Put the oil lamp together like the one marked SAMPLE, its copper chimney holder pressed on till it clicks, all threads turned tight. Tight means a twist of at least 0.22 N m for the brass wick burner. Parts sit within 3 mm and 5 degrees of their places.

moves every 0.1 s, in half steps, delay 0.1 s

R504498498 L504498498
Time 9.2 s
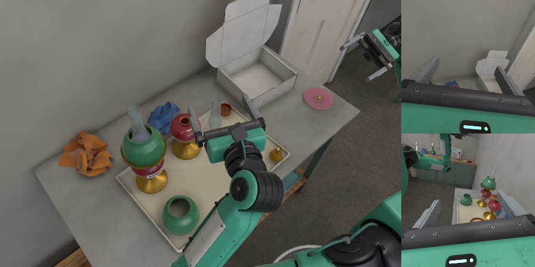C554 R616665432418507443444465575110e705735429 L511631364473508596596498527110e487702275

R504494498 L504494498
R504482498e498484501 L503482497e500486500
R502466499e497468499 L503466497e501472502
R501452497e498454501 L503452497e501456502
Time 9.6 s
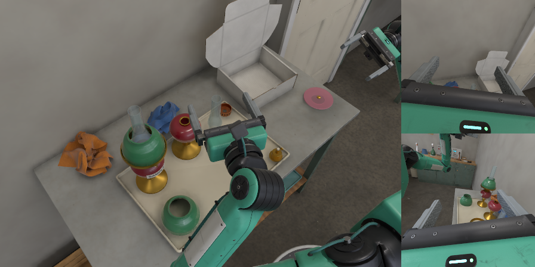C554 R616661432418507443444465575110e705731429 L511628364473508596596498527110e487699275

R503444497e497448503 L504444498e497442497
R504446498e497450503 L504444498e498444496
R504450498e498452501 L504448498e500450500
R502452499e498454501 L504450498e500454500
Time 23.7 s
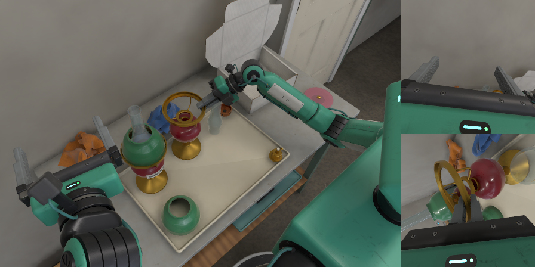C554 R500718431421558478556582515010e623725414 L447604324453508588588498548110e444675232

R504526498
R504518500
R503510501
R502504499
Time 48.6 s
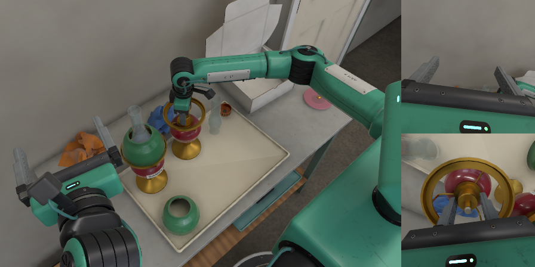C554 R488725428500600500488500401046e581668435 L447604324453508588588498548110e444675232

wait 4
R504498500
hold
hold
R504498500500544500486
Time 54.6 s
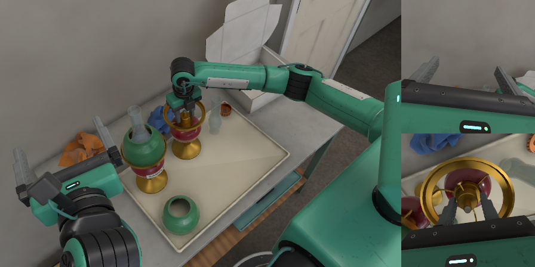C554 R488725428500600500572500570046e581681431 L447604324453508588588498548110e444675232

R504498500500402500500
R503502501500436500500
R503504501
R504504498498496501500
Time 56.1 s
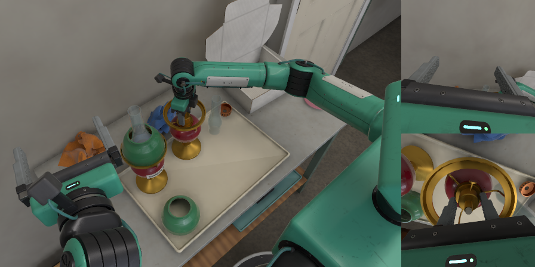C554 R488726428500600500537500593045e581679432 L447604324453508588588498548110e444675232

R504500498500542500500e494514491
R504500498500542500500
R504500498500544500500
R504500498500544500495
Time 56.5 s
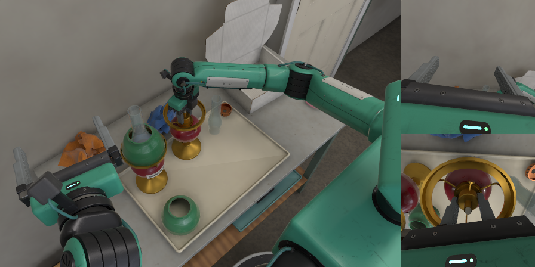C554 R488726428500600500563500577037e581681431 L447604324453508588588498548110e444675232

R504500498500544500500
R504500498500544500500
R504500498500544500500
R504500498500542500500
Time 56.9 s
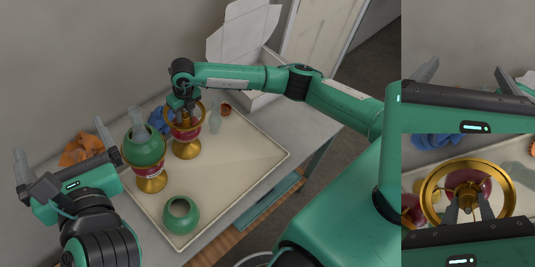C554 R488726428500600500584500554037e581683430 L447604324453508588588498548110e444675232

R504500498500542500500
R504500498500540500500
R504500498500526500500
R504500498500510500500
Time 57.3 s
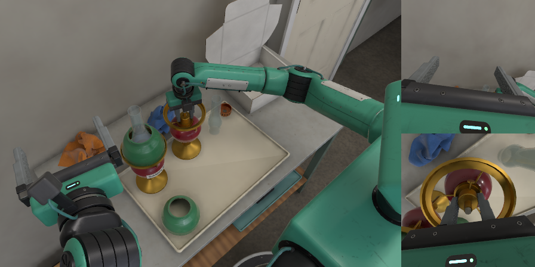C554 R488726428500600500595500530037e581684429 L447604324453508588588498548110e444675232

hold
hold
R504500500500518500500
R504500500500536500500
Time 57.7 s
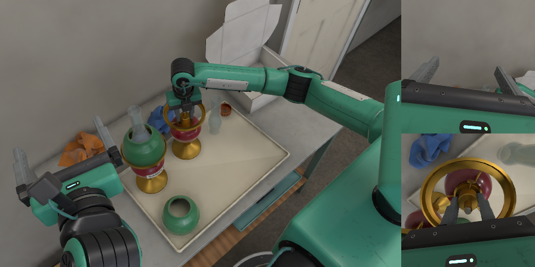C554 R488726428500600500597500525037e581684429 L447604324453508588588498548110e444675232

R504500498500544500500
R504500498500542500500
R504500498500542500500
R504500500500544500500
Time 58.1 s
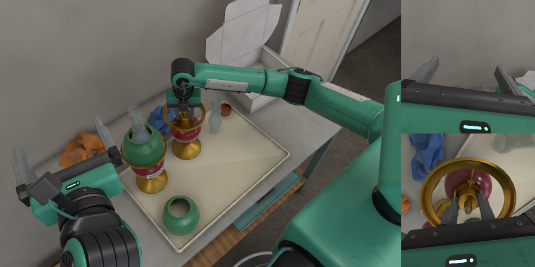C554 R488726428500600500600500495037e580686428 L447604324453508588588498548110e444675232

R504500500500544500500e494516490
R504502500500544500500
R504502500500544500500
R504502500500544500500
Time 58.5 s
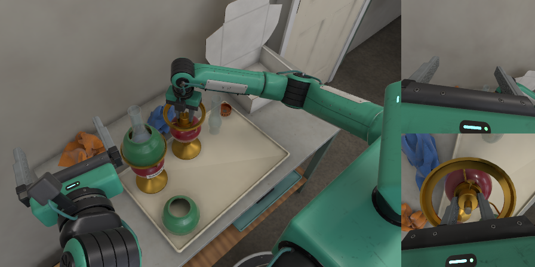C554 R488726428500600500593500464037e580688427 L447604324453508588588498548110e444675232

R504502500500544500500
R504502500500542500500
R504502500500526500500
R504502500500510500500
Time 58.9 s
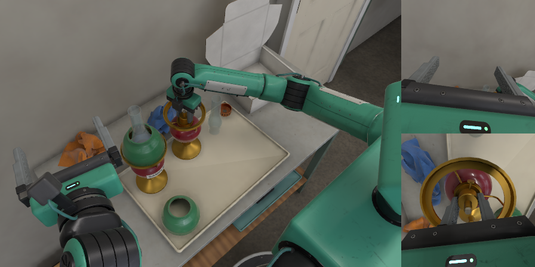C554 R488726428500600500580500440037e579690426 L447604324453508588588498548110e444675232

hold
hold
R504498500500500500510
R504494500500494500509
R504494500500458500500
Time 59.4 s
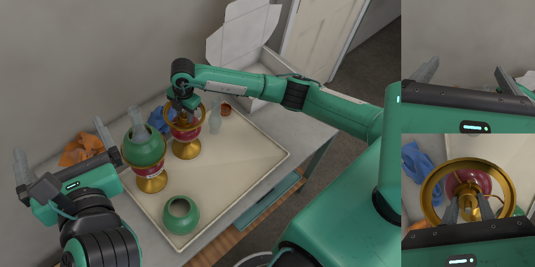C554 R488726428500600500580500440046e580690426 L447604324453508588588498548110e444675232

R504494498500418500500
R504496498500398500500
R502496499500394500500
R503498501500396500500
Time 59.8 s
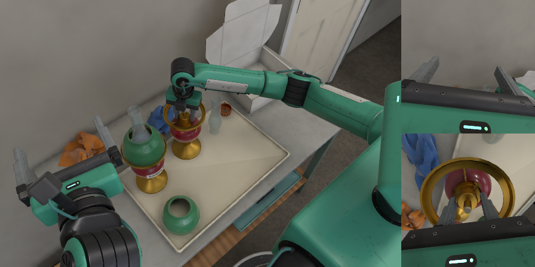C554 R488725428500600500600500492046e580685429 L447604324453508588588498548110e444675232

R503498501500396500500
R504498498500394500500e500486504
R504496500501394502500
R504496500499396503500
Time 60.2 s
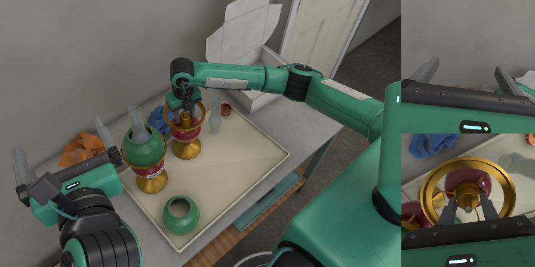C554 R488726428501600500578499563046e581682430 L447604324453508588588498548110e444675232

R503498501500396500500
R502498499500394500500
R502498499500400500500
R504502500500438500500
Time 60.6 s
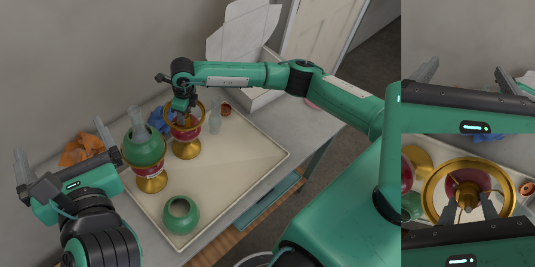C554 R488725428500600500514500599046e581677432 L447604324453508588588498548110e444675232

R503506501500474500500
R504504498
hold
hold
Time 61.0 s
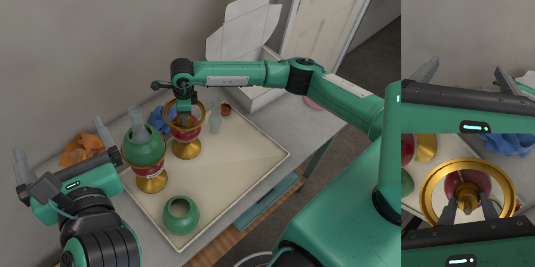C554 R488727428501600500494500600046e581677432 L447604324453508588588498548110e444675232

hold
R503498501501518502486
R503498501501536502500
R504498498500544500500
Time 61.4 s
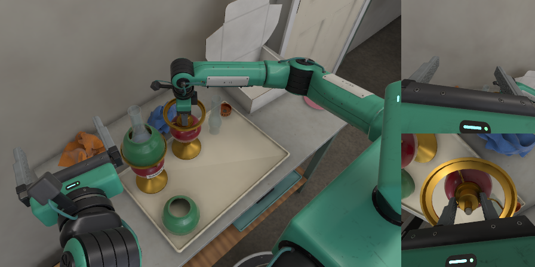C554 R488726428500600500502500600037e581678432 L447604324453508588588498548110e444675232

R504498498500544500500
R504498498500544500495
R504500498500544500500
R504500498500544500500e494514491
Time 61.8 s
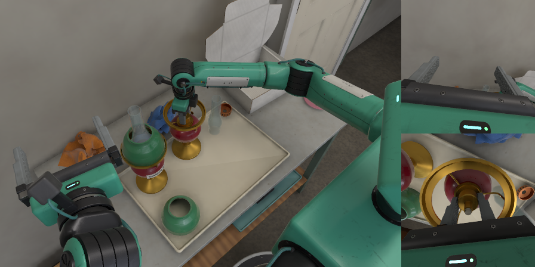C554 R488726428500600500534500594037e581679432 L447604324453508588588498548110e444675232

R504500498500544500500
R504500498500542500500
R504500498500542500500
R504500498500544500500
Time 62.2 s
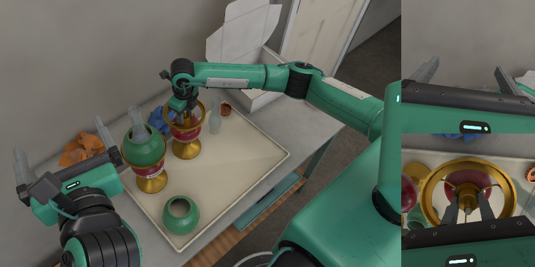C554 R488726428500600500561500579037e581681431 L447604324453508588588498548110e444675232

R504500498500542500500
R504500498500526500500
hold
R504498498500498500500
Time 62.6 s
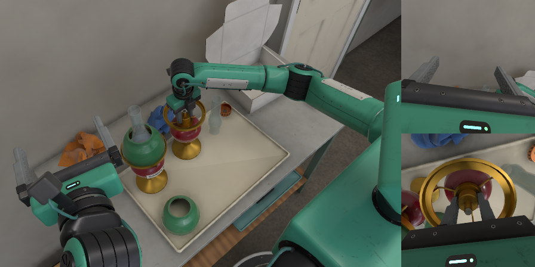C554 R488726428500600500577499564037e581682430 L447604324453508588588498548110e444675232

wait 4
R504500498500502500500
R504502498500504500500
R502502499500510500500
R502502499500514500500
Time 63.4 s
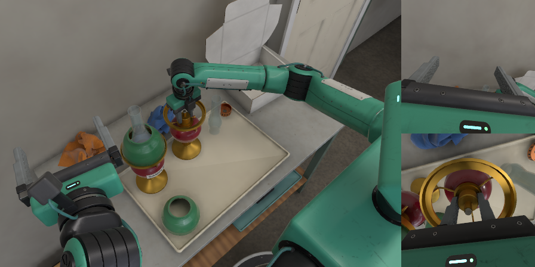C554 R488726428500600501578499562037e581682430 L447604324453508588588498548110e444675232

hold
R504502498
hold
hold
R504504498498504501490
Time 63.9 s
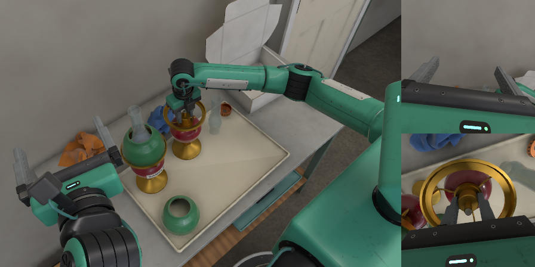C554 R488726428500600501580499559037e581682430 L447604324453508588588498548110e444675232

hold
R504506498500506500500
hold
R502506499498506501500
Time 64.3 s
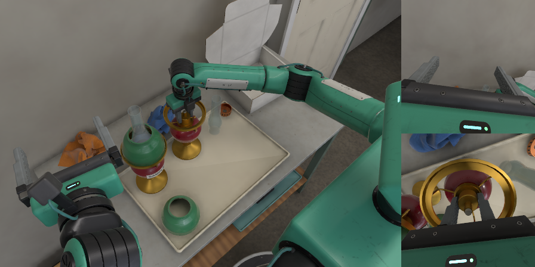C554 R488726428500600501581499558037e581682430 L447604324453508588588498548110e444675232

hold
hold
hold
R504502498500502500513
R504498498
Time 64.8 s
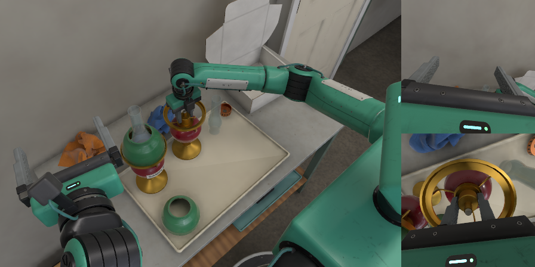C554 R488726428500600501582499558037e580682430 L447604324453508588588498548110e444675232

hold
R503492501
R504484500
R504472500
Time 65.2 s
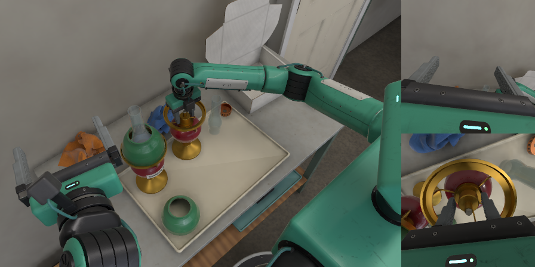C554 R488725428501600501582499557050e580682430 L447604324453508588588498548110e444675232

R508454510500498500500
R514440524500492500500
R534448557498478501500
R553466588498464501500
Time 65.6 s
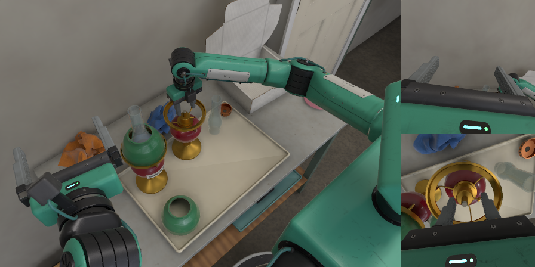C554 R490716433501600500578499563050e583676433 L447604324453508588588498548110e444675232

R564482610501454502500
R566490609501448502507
R567498607500444500500
R568506604500440500510
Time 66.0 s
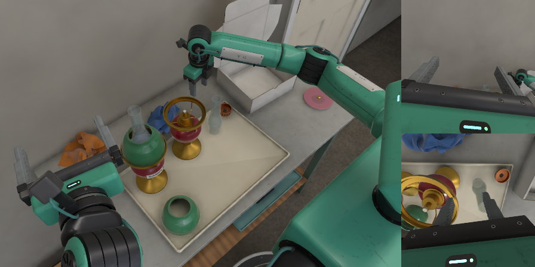C554 R503713456500600500551500586057e595672440 L447604324453508588588498548110e444675232

R569518601500438500500
R573532594500438500511
R572552581500438500500
R570574566500436500505
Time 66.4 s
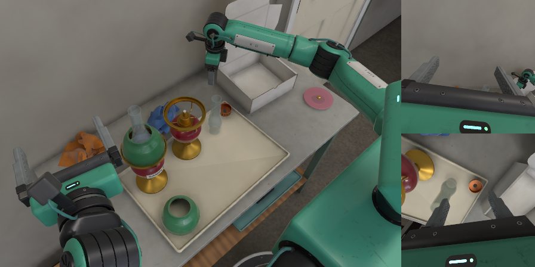C554 R517720476500600500509500600077e605671444 L447604324453508588588498548110e444675232

R559594539502438499500
R548606513503440501500
R533612485500446500500
R520606470500454500500
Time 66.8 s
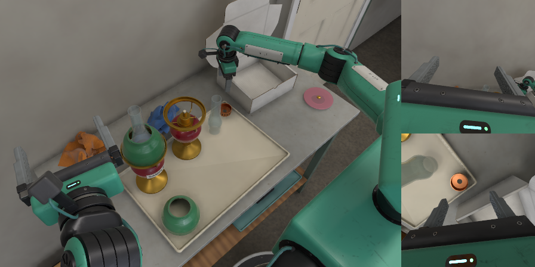C554 R527742480500600500467500594082e613679443 L447604324453508588588498548110e444675232

R510590466500464500500e504550483
R505572470500472500500e500540485
R502548478501482502500
R502530488501490502500
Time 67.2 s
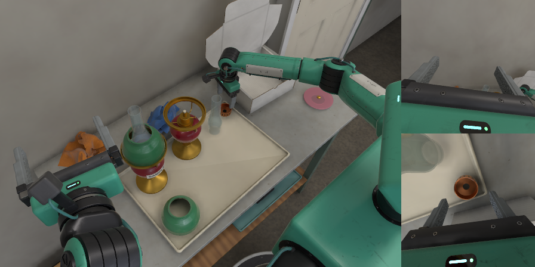C554 R528758474500600500448500585082e614687441 L447604324453508588588498548110e444675232

R502514495
hold
hold
R502512499
R504528500
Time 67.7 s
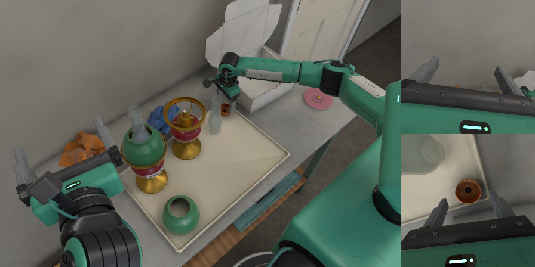C554 R528760474500600500446500584082e614688440 L447604324453508588588498548110e444675232

R504540498
R504542498
R504540498
R503530501
